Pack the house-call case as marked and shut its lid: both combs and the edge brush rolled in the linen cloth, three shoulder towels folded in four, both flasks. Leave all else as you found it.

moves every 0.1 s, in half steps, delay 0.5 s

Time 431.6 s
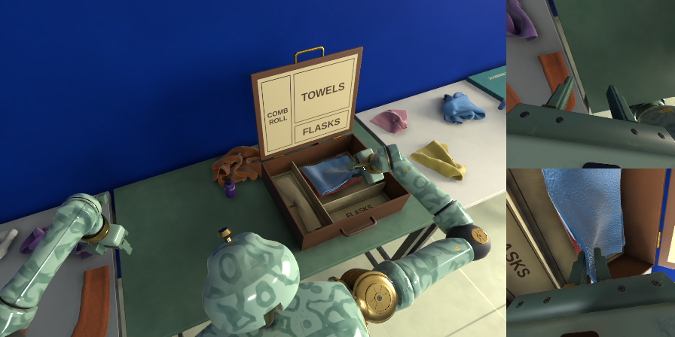C549 R584709423481586547468449580014e628673334 L396685339497600508599504486059e369656274

R498500502481500493500
R499500504475500490500
R499502504473500490500
R497502504474500488500
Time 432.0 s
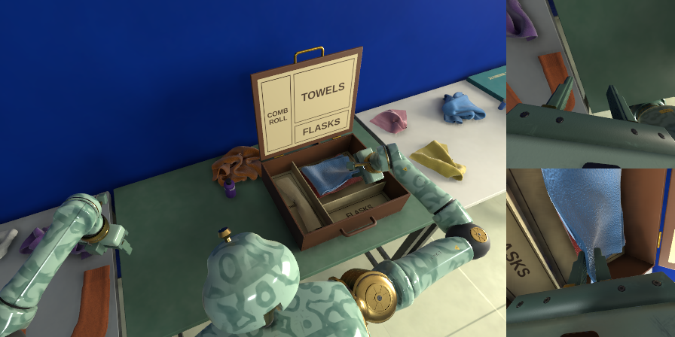C549 R584709423481587546468450581014e628673334 L397685339497600508599504486059e369656274

R497500504472500487500
R497500504471500489500e464468547
R497500504473500490500
R500498502474500488500
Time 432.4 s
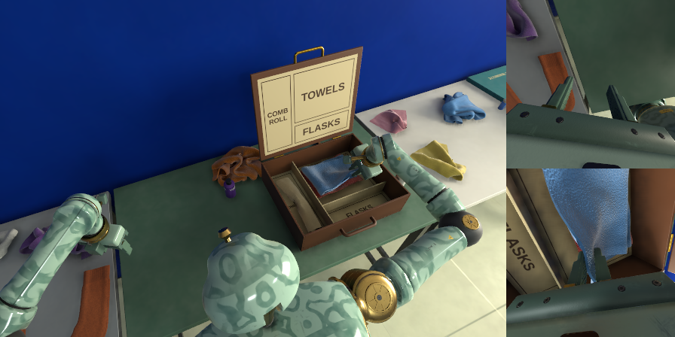C549 R584710424487594532465465587014e625669341 L397685339497600508599504486059e369656274

R500498502474500488500
R497498504474500488500
R498498502479500491500
R498498502485500494500
